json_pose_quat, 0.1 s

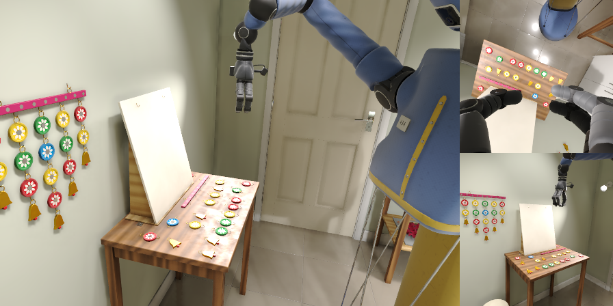R 636 -277 485, 0 0 -100, 0 100 0, 47, tips 0 -35 159, 15 34 160, -15 34 160. Base. Camera 771 805 720, -9 -93 -35, -100 7 6
{"arm": {"position": [0.636, -0.277, 0.485], "rotation": [0.001, -0.001, -1.000, -0.001], "gripper": 0.047, "thumb": [0.000, -0.035, 0.159], "index": [0.015, 0.034, 0.160], "middle": [-0.015, 0.034, 0.160]}, "base": [0.000, 0.000, 0.000]}

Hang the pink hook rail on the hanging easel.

{"arm": {"position": [0.637, -0.283, 0.484], "rotation": [0.001, -0.006, -1.000, -0.003], "thumb": [0.000, -0.035, 0.158]}}
